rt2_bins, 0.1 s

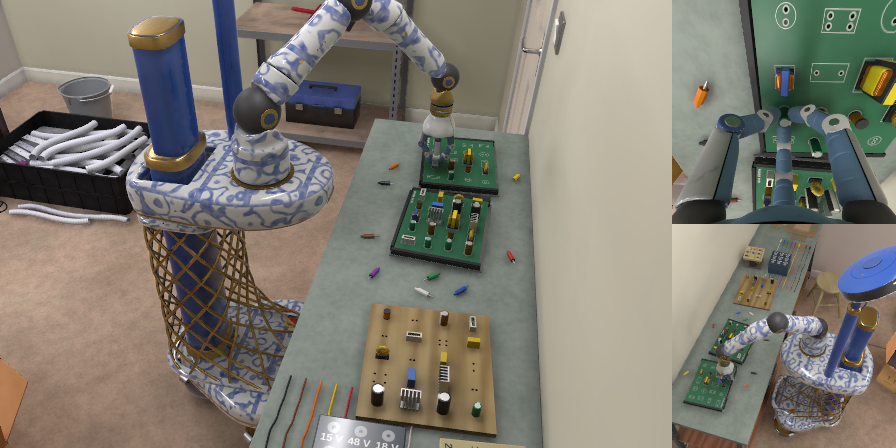R 472 291 46, 0 -1 -100, 90 -44 0, 10, tips 0 -13 146, 12 7 146, -11 6 146. Base. Camera 517 -1204 940, -17 78 -61, 98 22 0

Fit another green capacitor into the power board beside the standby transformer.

0 128 128 128 128 128 128 255 128 128 128 129 128 128 128 128 128 128 128 128
